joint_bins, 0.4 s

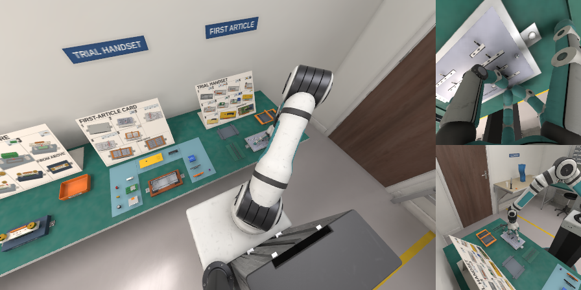R joints 50 44 101 -2 39 131, 391 -405 16, -6 4 -100, -100 -2 6, 12, tips 0 -14 133, 104 -34 136, 9 11 133, -9 11 133, -103 -34 137. Torso joints 681. Base. Camera 7 154 817, 52 -24 -82, -41 -91 0

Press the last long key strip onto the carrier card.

128 133 127 127 125 129 20 128 128 128 129 128 127 128 128 128 128 128 128 126 127 127 128 128 128 128
